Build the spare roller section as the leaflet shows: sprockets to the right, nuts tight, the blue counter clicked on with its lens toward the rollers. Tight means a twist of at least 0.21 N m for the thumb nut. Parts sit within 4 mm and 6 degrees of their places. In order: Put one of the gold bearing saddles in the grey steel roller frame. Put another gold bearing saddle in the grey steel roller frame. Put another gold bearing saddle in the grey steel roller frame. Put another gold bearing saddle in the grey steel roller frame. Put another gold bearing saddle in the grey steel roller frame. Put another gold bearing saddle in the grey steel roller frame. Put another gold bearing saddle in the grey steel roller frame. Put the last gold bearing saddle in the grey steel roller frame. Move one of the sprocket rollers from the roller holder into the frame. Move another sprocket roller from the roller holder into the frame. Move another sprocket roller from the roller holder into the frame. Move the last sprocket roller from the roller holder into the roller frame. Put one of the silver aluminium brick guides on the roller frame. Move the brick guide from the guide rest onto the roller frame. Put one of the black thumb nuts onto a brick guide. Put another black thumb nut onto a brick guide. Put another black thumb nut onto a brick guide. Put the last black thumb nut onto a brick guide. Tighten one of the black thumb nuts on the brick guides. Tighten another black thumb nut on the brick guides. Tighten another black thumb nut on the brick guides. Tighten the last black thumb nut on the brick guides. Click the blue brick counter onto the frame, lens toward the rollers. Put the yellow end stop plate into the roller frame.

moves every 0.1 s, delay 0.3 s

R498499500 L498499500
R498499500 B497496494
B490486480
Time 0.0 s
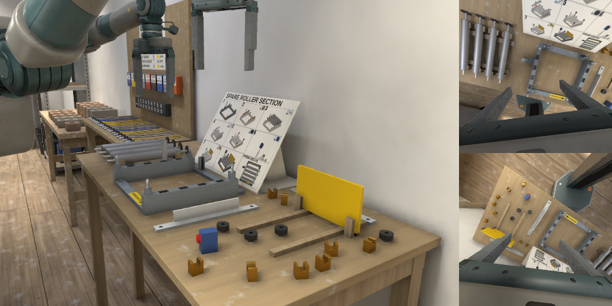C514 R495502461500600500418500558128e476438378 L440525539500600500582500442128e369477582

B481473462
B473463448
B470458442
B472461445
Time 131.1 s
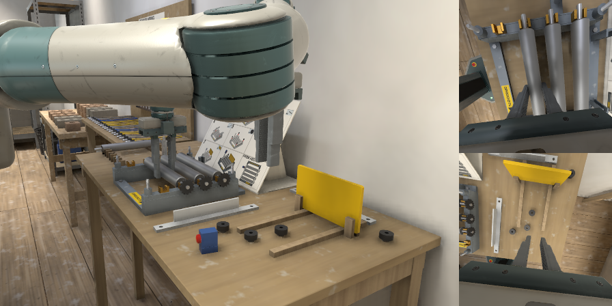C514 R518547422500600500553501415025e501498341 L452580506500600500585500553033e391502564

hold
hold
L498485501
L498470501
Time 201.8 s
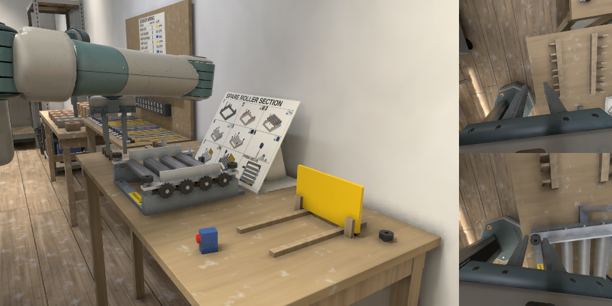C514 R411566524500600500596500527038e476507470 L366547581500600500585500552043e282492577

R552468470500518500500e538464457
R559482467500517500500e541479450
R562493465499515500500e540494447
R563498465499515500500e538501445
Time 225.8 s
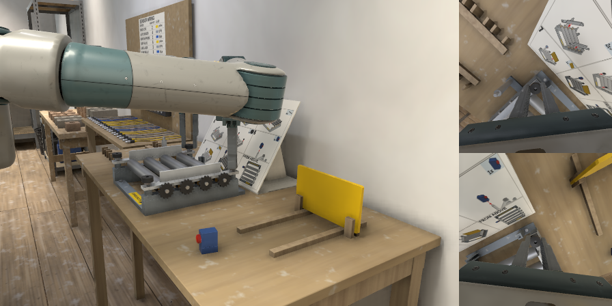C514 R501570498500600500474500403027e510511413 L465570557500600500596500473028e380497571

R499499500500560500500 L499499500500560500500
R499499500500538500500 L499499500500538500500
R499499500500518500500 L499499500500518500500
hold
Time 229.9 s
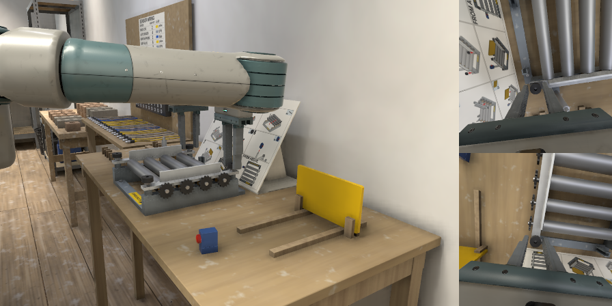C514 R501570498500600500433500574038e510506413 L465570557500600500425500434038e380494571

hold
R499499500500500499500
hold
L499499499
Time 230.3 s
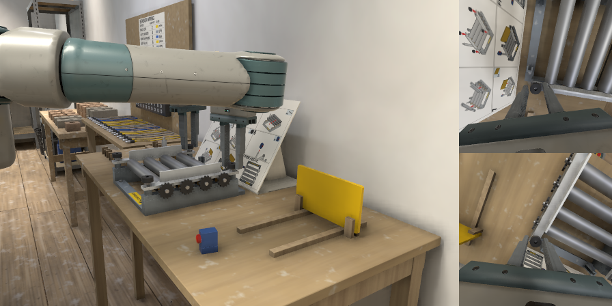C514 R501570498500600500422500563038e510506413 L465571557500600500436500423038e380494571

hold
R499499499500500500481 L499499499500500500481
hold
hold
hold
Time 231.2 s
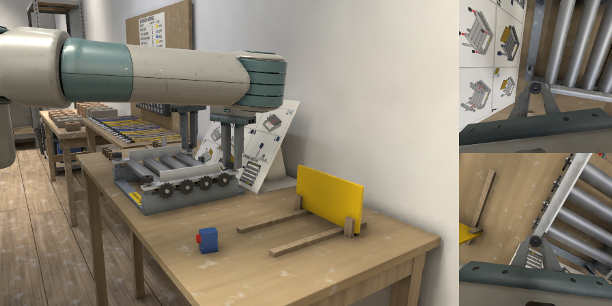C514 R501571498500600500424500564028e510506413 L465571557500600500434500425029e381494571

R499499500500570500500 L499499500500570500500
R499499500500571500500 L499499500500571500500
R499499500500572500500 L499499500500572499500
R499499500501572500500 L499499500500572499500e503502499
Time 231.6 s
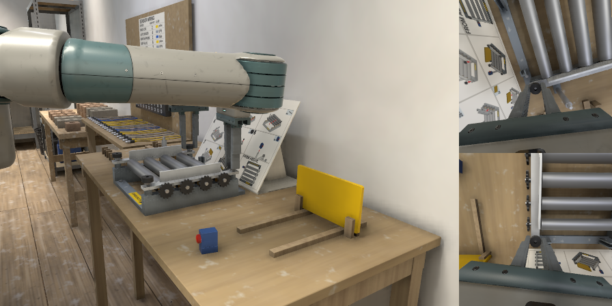C514 R501571498500600499478501598028e510506413 L465571557500600500402500479029e381495571

R499499500501572500500 L499499500500572499500
R499499500500571500500 L499499499500572500500
R499499500500572500500 L499499499500572500500
R499499500500572500500 L499499499500572500500
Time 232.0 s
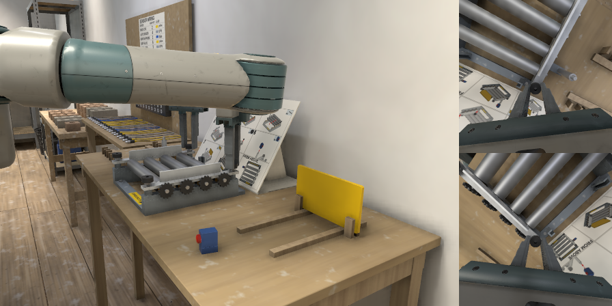C514 R501571498499600500555501583028e510507413 L465571557500600500417500556029e380495571

R499499500500572500500 L499499499500572500500
R499499500500572499500e500500500 L499499499499572500500
R499499500500571499500 L499499500499572500500
R499499500500572499500 L499499500499571500500e501503499
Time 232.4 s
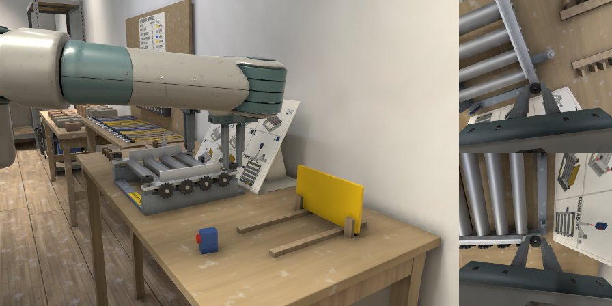C514 R501571498499600500598501518028e510509413 L465571557500600500484500599029e381496571

R499499500500572499500 L499499500499571500500
R499499500500572499500 L499499500500571500500
R499499500500571500500 L499499500500572500500
R499499500500571500500 L499499500500572500500
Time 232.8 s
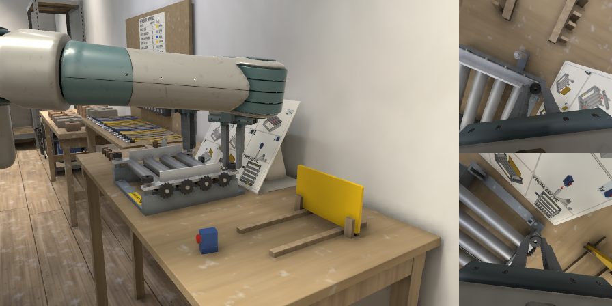C514 R501571498499600500581501441028e510508413 L465571557500600500560500580029e380497571

R499499500500572500500 L499499500500572500500
R499499500500572500500 L499499500500572500500
R499499500500572500500 L499499500500572500500
R499499500500572500500 L499499500500572500500
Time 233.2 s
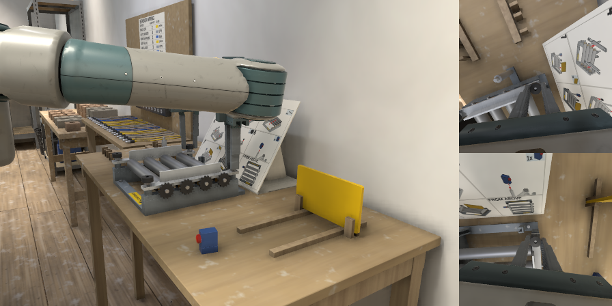C514 R501571498500600500514500401028e510510413 L465571557500600500599500513029e380497571

R499499500500572500500 L499499500500572500500
R499499500500572500500 L499499500500572500500
R499499499500560500500 L499499500500560500500
R499499499500538500500 L499499500500538500500
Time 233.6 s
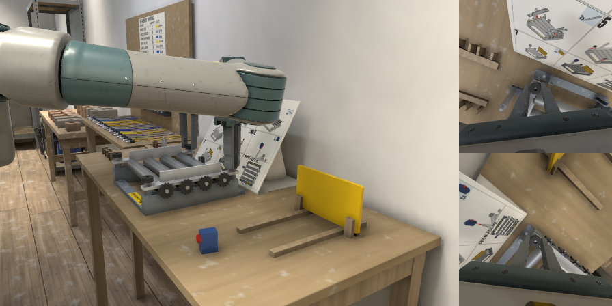C514 R501571498500600500438500421028e509512413 L465571557500600500578500437029e380498571

R499499499500518500500
hold
hold
hold
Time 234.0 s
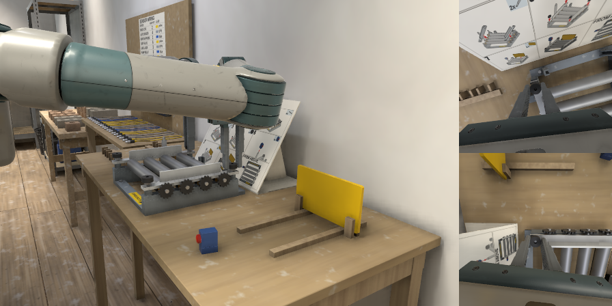C514 R501571498500600500407500463028e509513413 L465571557500600500535500407029e380498571

R499499500500500500510 L499499500500500500510
L499499500500500500509
hold
hold
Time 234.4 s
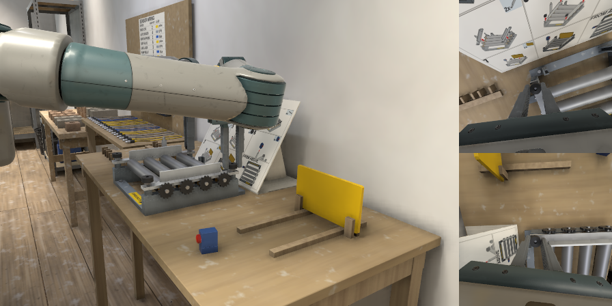C514 R501571498500600500407500464039e509513413 L465571557500600500534500406036e380498571

R499498499500496500500 L499499499500496500500
R499498499500478500500 L499499499500477500500
R499499499500456500500 L499499499500456500500
R499499500500439500500 L499499499500439500500
R499499500500431499500 L499499499500431500500
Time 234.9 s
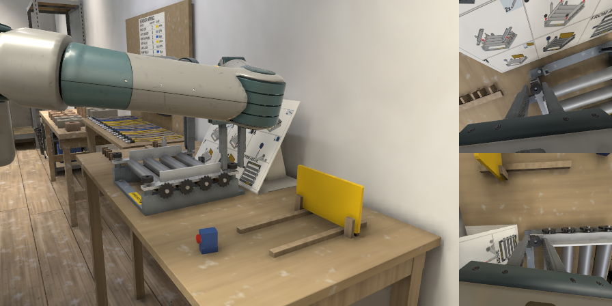C514 R501571498500600500407500462038e509513413 L465571558500600500536500407038e380498571

R499499500500429499500 L499499499500429500500
R499499499500428500500 L499499499500428500500
R499499499500428500500 L499499499500428500500
R499499499500428500500 L499499500500428500500
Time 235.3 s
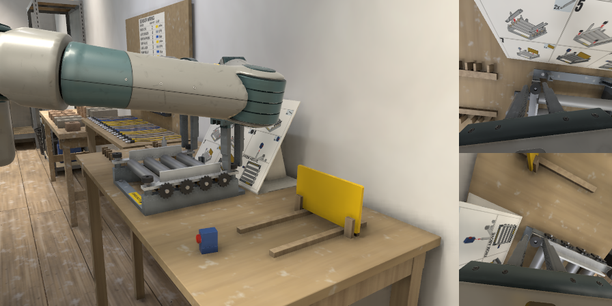C514 R501571498500600500441500419038e509512413 L465571557500600500580500439038e380499571

R499499500500429500500 L499499500500429500500
R499499500500429500500 L498499500500429500500e503498499
R499499500500429500500 L498499499500428500500
R499498499500428500500 L499499500500428500500
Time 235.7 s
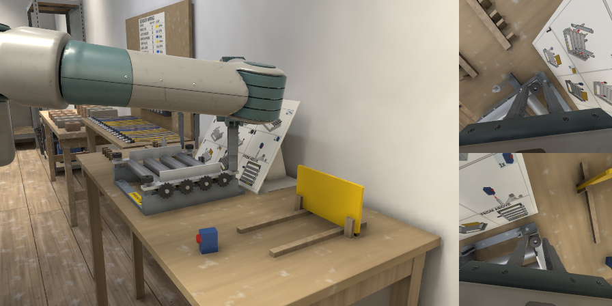C514 R501571498500600500527500404038e509510413 L465571557500600500597500526038e381499571

R499498499500428500500 L499499499500428500500
R499499499500428500500 L499499500500428500500
R498499500500428500500 L499499499500429500500
R498499500500428500500 L499499500501429500500
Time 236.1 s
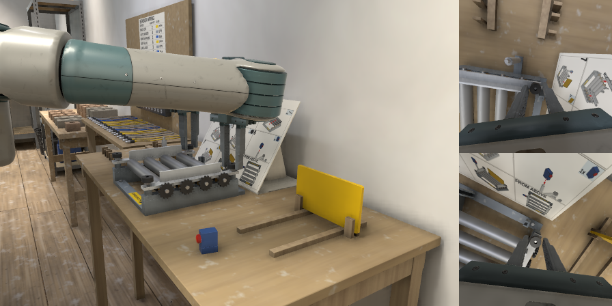C514 R501571498500600500588500453038e510509413 L465571557500600500549501587038e380498571

R498499500500428500500e500494502 L499499500501429500500
R499499499500429500500 L499499500501428500500
R499499499500429500500 L499499499500428500500
R499499499500429500500 L499499499500428500500
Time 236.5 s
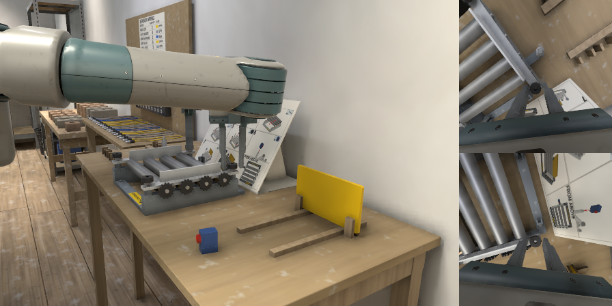C514 R501571498500600500595500531038e510508413 L465571557500600500471500596038e380498571

R499499500500428500500 L499499499500428500500
R499499500500428500500 L499499500500428500500
R499499500500428500500 L499499500500428500500e502499499
R499499499500428500500 L498499500500429500500
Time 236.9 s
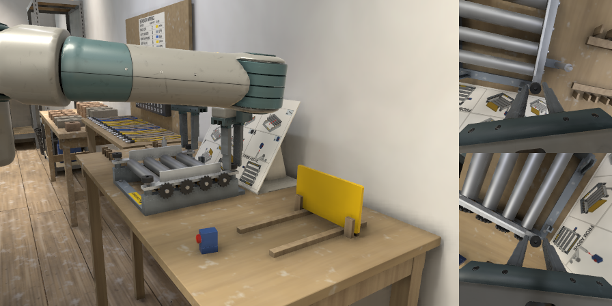C514 R501571498500600500544500590038e510506413 L465571557500600500411500545038e380498571

R499499499500428500500 L498499499500429500500
R499499499500432500500 L498499499500432500500
R499499500500451500500 L499499499500450500500
R499499500500473499500
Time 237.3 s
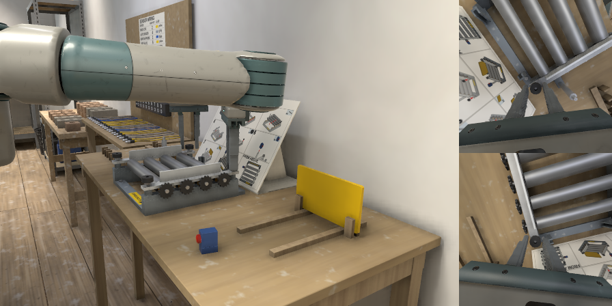C514 R501571498500600500465500594038e510505413 L465571557500600500406500467038e380498571

hold
hold
hold
R499498499500500500500
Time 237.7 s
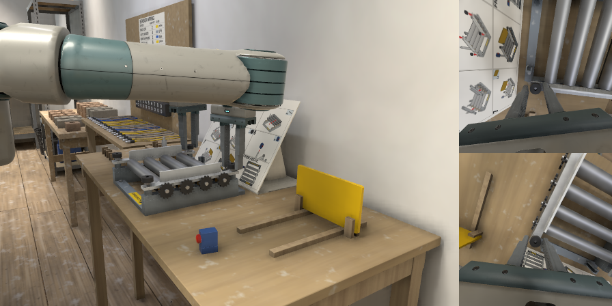C514 R501571498500600500423500564038e510505413 L465571557500600500435500424038e380498571

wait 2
R499499500500500500481 L499499500500500500482
hold
R499499500
hold
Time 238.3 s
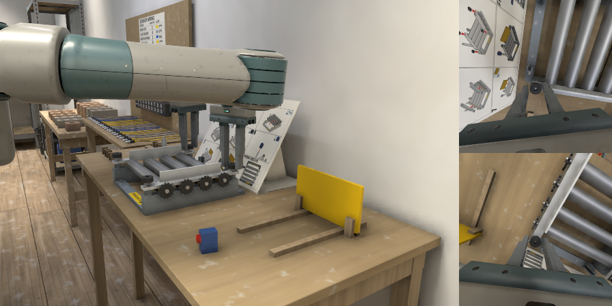C514 R501571498500600500422500563038e510505413 L465571557500600500436500423038e380498571

R499499500500512500500 L499499500500512500500
R499499500500533500500 L499499500500533500500
R499499500500554500500 L499499500500553500500
R499499500500566500500 L499499500500566500500
R499499500500570500500 L499499500500570500500
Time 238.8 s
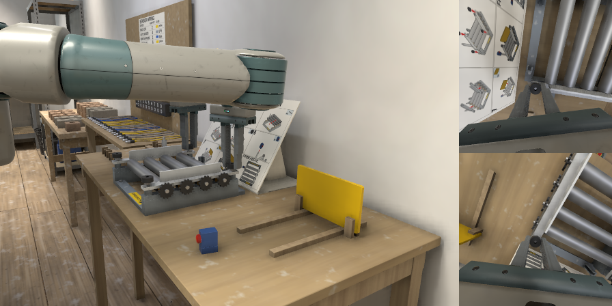C514 R501571498500600500426500567029e510505413 L465571557500600500431500427028e380498571

R499499500500571500500e499503503 L499499500500571499500
R499499500500572500500 L499499499500572499490
R499499500500572500500 L499499499500572499500
R499499499500572500500 L499499499500572499500
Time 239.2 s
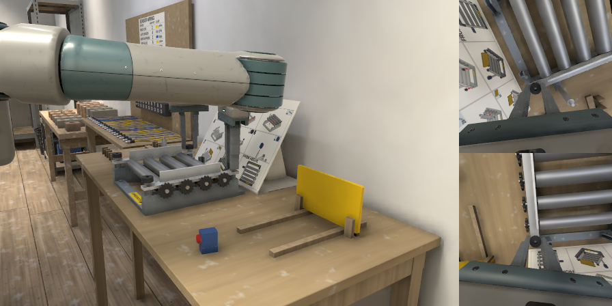C514 R501571498500600500488500599029e510506413 L465571557500600500401500490027e380498571

R499499499500572500500 L499499499500572499500
R499499499500572500500e500501500 L499499499500572499500
R499499499500572500500 L499499499500572500500e502500499
R499499499500571500500 L499499499500571500500
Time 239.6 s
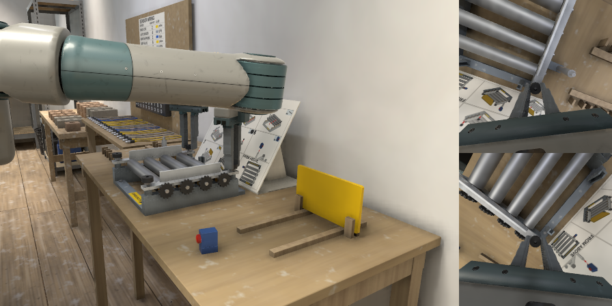C514 R501571498500600500563500577029e510507413 L465571557500600500424500564027e380498571

R499499499500571500500 L499499500499571500500
R499499499500571500500 L499499500499572500500
R499499499500572500500 L499499500499572500500
R499499499500572500500 L499499500499572500500
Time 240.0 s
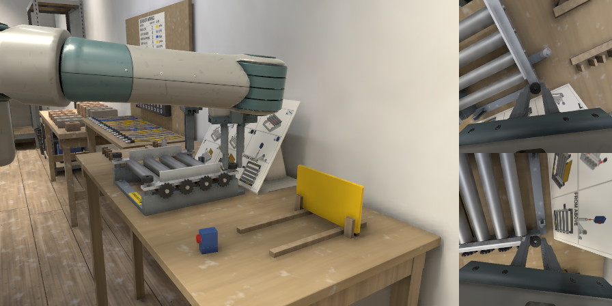C514 R501571498499600500600501508029e510507413 L465571557500600500493500600027e380498571

R499499499500572500500 L499499500499572500500
R499499499500572500500 L499499500499572500500
R499499499500572500500 L499499500500571500500
R498499500500572500500 L499499500500571500500
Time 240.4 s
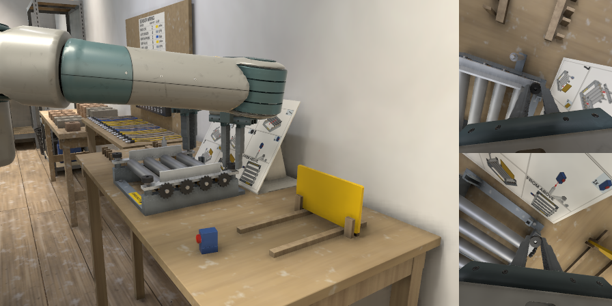C514 R501571498500600500575500434029e510509413 L465571557500600500568500574027e380499571

R498499500500572500500 L499499500500571500500
R498499500500572500500 L499499500500572500500
R498499500500571500500 L499499500500572500500
R499499500500571500500 L499499500500572500500e504499498
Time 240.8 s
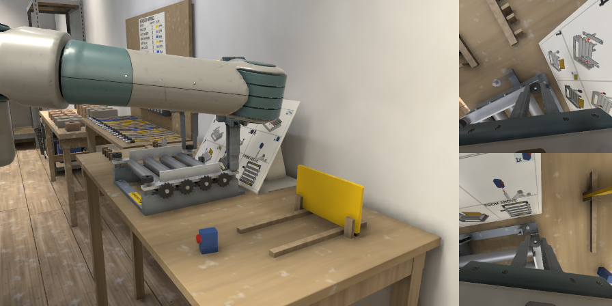C514 R501571498500600500504500400029e509511413 L465571557500600500600500503027e380499571

R499500500500572500500 L499499500500572500500
R499499500500560500500 L499499500500560500500
R499499500500539500500 L499499500500538500500
L499499500500518500500
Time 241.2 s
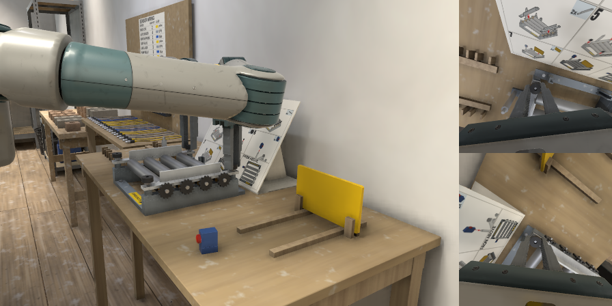C514 R501571498500600500431500428029e509513413 L465571557500600500571500430027e380499571

hold
hold
hold
R499499500500500500510 L499499500500500500511
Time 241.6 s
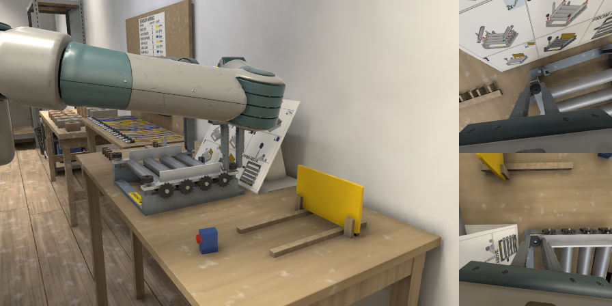C514 R501571498500600500407500464029e509514414 L465571557500600500535500406027e380499571

R499499500500500500509
hold
L499499499
R499499499500496500500 L499499499500496500500
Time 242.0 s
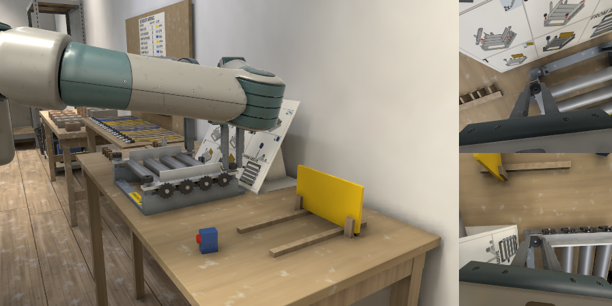C514 R501571498500600500407500464039e509514414 L465571557500600500534500406038e380499571

R499499499500477500500 L499499499500478500500
R499499499500456500500 L499499499500456500500
R499499500500439500500 L499499499500439500500
R499499500500431500500 L499499499500431500500
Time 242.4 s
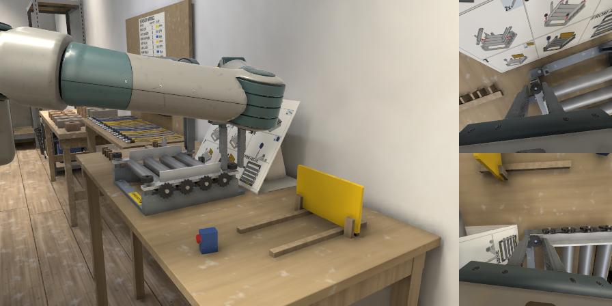C514 R501571498500600500407500462038e509514414 L465571557500600500536500407038e380499571

R499499500500429500500 L499499499500429500500
R499499499500428500500 L499499500500428500500
R499499499500428500500e501492501 L499499500500428500500e503499499
R499499499501428500500 L499499500500428500500
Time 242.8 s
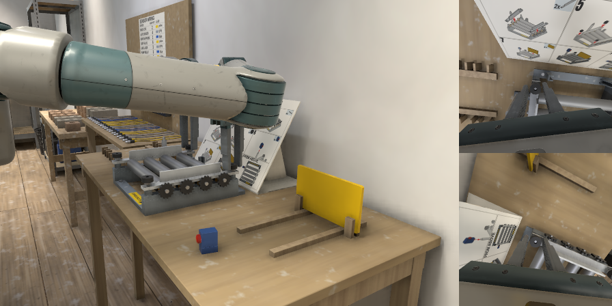C514 R501571498500600500449500414038e509512414 L465571557500600500585500448038e380499571

R499498500501429500500 L499499499500429500500
R498499500501429500500 L499499499500429500500
R499498500500428500500 L499499499500429500500
R499499500500428500500 L499499500500428500500
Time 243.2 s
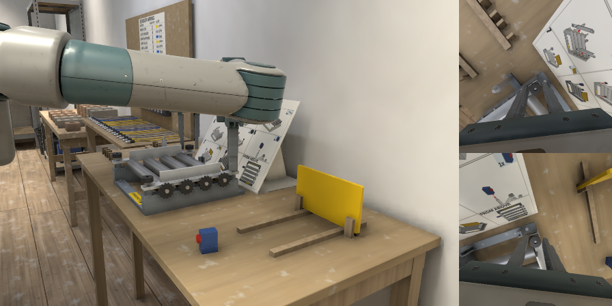C514 R501571498500600500527500404038e510510413 L465571557500600500597500526038e381499571

R499499500500428500500 L499499500500428500500
R499499499500428500500 L499499500500428500500
R498499499500428500500 L499499499500428500500
R499499499500429500500 L499499499501428500500
